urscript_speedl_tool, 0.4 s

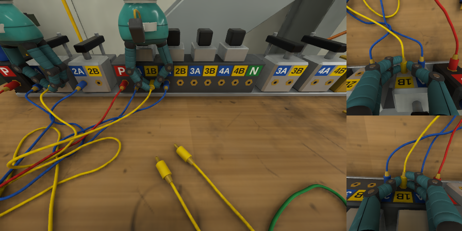R -55 150 278, 0 100 -3, -99 0 -10, 7, tips 0 -13 145, 12 10 146, -12 11 146. L -301 150 275, -1 100 0, -99 -1 10, 7, tips 0 12 144, 12 -11 146, -12 -12 146. Base. Head 0 43. Camera 203, 0 68 73, 100 0 0

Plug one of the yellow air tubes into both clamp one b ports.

speedl(in_tool([0.024, 0.003, 0.004, 0.01, 0.04, -0.02]), a=5) # right
rq_move(255) # right
set_thumb([0.000, 0.000, 0.000]) # right
set_index([0.000, 0.000, 0.000]) # right
set_middle([0.000, 0.000, 0.000]) # right
speedl(in_tool([-0.007, 0.003, 0.001, 0.00, -0.01, -0.01]), a=5) # left
rq_move(255) # left
set_thumb([0.000, 0.000, 0.000]) # left
set_index([0.000, 0.000, 0.000]) # left
set_middle([0.000, 0.000, 0.000]) # left
set_base([-0.001, 0.000, 0.000])
set_head([0.00, 0.00])
